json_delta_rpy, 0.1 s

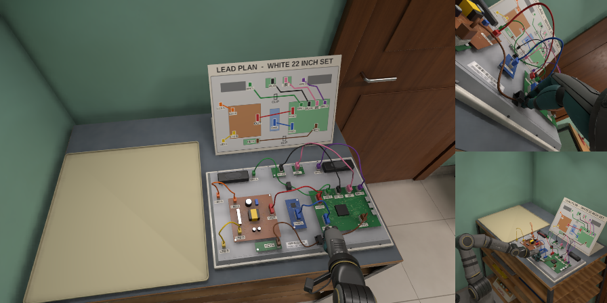R 504 38 884, 33 -21 -92, 91 -17 37, 0, tips 14 34 106, 15 46 106, 5 38 53. Base. Camera 305 331 1601, 58 -7 -81, -12 -99 0

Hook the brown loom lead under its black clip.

{"arm": {"position": {"x": 1.5, "y": -0.8, "z": 1.7}}}
